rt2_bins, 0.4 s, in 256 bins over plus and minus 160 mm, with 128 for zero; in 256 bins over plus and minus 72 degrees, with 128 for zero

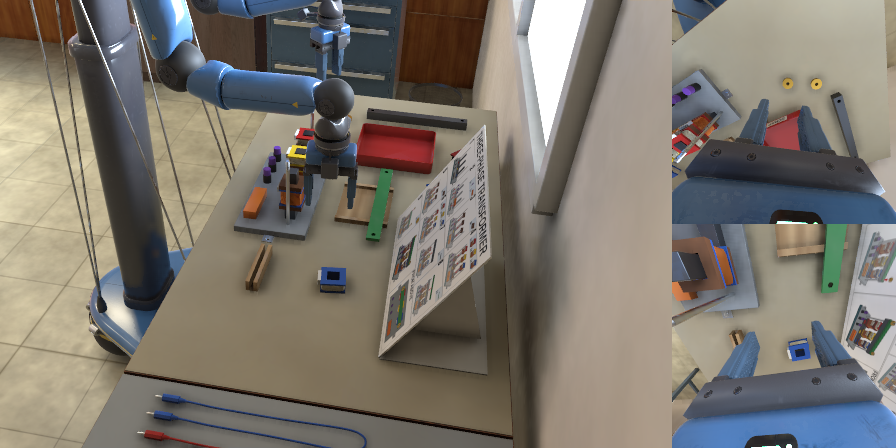R 477 -291 913, 0 1 -100, 99 10 0, 74. L 379 211 957, 0 0 -100, 61 79 0, 42. Base. Camera 651 -1355 1672, -12 79 -61, 98 18 4

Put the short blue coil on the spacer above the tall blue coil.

0 145 70 98 128 129 132 52 128 128 128 128 128 128 140 128 128 128
